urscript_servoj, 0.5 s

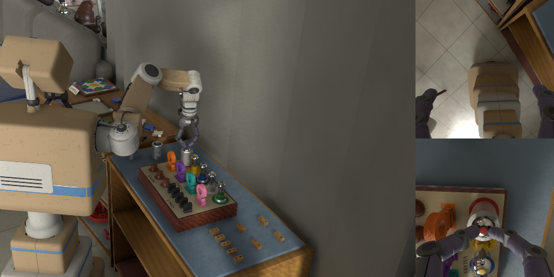R joints 119 1 120 74 68 33 -106, 452 -460 160, 0 0 -100, 52 -85 0, 10, tips 0 -15 143, 0 12 143. L joints 132 -3 -113 80 -73 42 -99, 405 69 254, 0 0 -100, 0 -100 0, 126, tips 0 75 146, 0 -74 147. Torso joints 396. Base. Camera -1255 -582 1079, 89 2 -46, 5 -100 6
servoj([2.0704, 0.0131, 2.0861, 1.2890, 1.1896, 0.5675, -1.8438]) # right
rq_move(234) # right
set_thumb([0.000, -0.015, 0.143]) # right
set_index([0.000, 0.012, 0.143]) # right
servoj([2.3051, -0.0482, -1.9715, 1.3909, -1.2769, 0.7410, -1.7309]) # left
rq_move(0) # left
set_thumb([0.000, 0.075, 0.146]) # left
set_index([0.000, -0.074, 0.147]) # left
set_torso([0.396])
set_base([0.000, 0.000, 0.0000])

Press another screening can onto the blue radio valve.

servoj([2.1013, 0.0102, 2.0746, 1.2897, 1.2116, 0.5924, -1.8365]) # right
rq_move(199) # right
set_thumb([0.000, -0.023, 0.146]) # right
set_index([0.000, 0.022, 0.146]) # right
servoj([2.3063, -0.0438, -1.9664, 1.4000, -1.2773, 0.7366, -1.7251]) # left
set_base([0.000, 0.000, -0.0003])
